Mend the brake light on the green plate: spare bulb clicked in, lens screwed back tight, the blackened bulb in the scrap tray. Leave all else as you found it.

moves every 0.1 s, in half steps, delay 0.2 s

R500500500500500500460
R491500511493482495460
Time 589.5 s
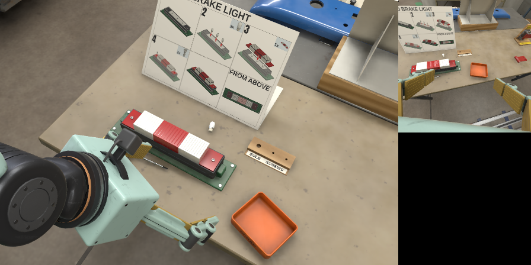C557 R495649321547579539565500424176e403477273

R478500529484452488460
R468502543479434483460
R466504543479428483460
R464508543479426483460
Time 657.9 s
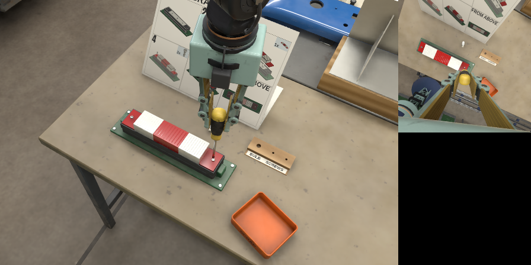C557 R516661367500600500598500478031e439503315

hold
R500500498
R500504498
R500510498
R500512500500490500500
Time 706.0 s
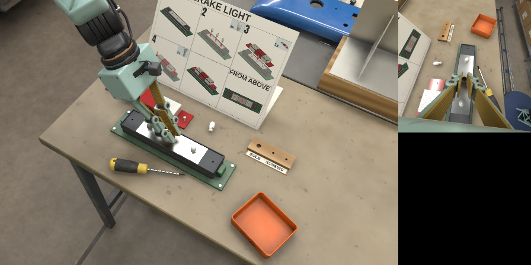C557 R487701384543587474449499414015e423523362

R500476500
R500464500
R500464500
R500476500
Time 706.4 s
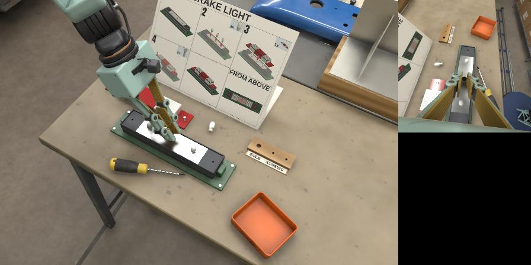C557 R487698385543587475449500414015e422521360

R500490502
hold
hold
R507476493
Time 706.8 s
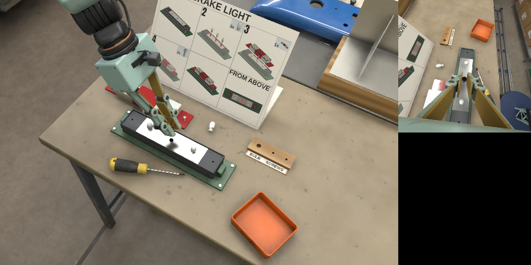C557 R487694385543587474449500414015e420518357

R520454481502498500500
R542450456502494502500
R566466436500492500500
R578482425500492500500
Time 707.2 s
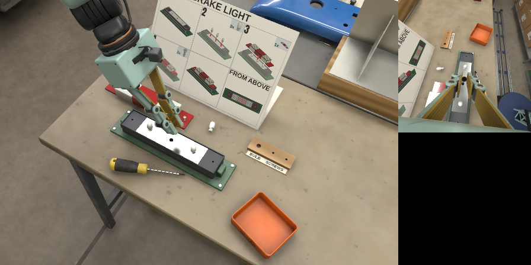C557 R490687382543587475450501413015e419515354

R580488422500490498500
R580498422500490498500
R580504422498490498500
R582506422497490496500
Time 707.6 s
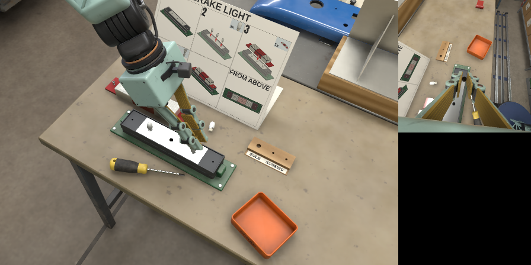C557 R507684366544587479456500410015e427509340

R582508422499490496500
R580512424499490496500
R578516425500490498500
R578524425500490498500
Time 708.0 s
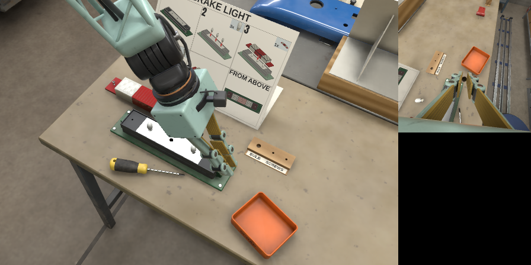C557 R524685350545587482463500407015e438509329

R576528425499490496500
R568530436499492496500
R555530448499494496500
R541526464500494498500
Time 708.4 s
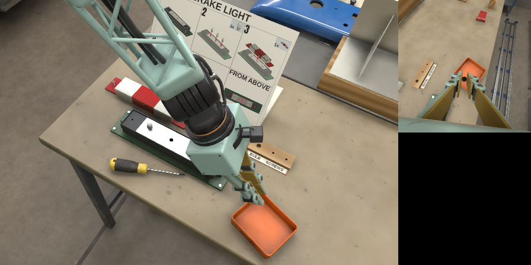C557 R540691334546587485469500405015e451513319

R527518476
R511508490
R504504497
hold
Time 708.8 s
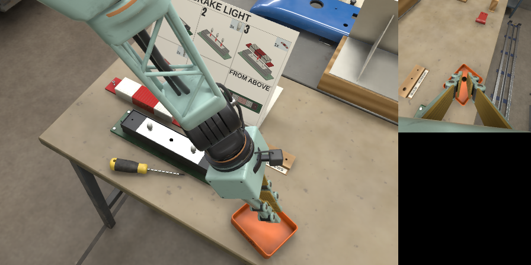C557 R548695327547587487473500404015e459517313

R500500500
R500504500
R500518500
R500536500
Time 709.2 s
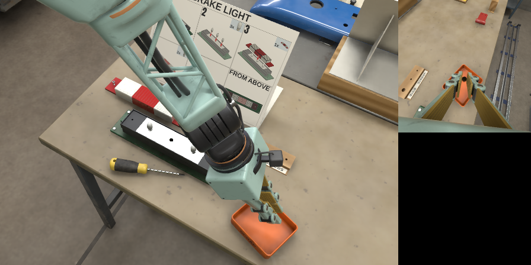C557 R548695327548587486473500404015e459517313

R502544500
R500542500
R500540502
R500534502
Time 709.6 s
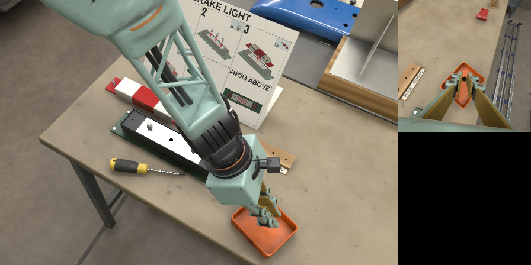C557 R548703327547587486472500404015e463522315

R500524500
R498510500500498500515
hold
R500500500
